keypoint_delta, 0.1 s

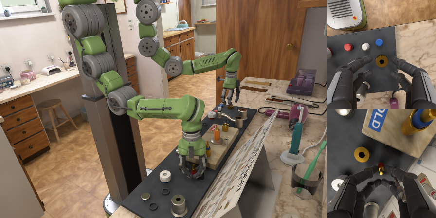R 52 551 604, 0 100 0, 99 0 -17, 11, tips 18 -14 147, 18 13 147, -18 6 147, -18 -8 147. L 331 535 1129, 0 100 0, 70 0 71, 41, tips 19 29 146, 18 -28 147, -18 -28 146, -18 29 146. Base. Camera 593, -4 43 90, 99 10 0

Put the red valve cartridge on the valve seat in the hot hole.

R500490500511500499490500502t500527485i500463476m500464473r500535475 L500500500503500504497500497t500500500i500500500m500500500r500500500 B500500500
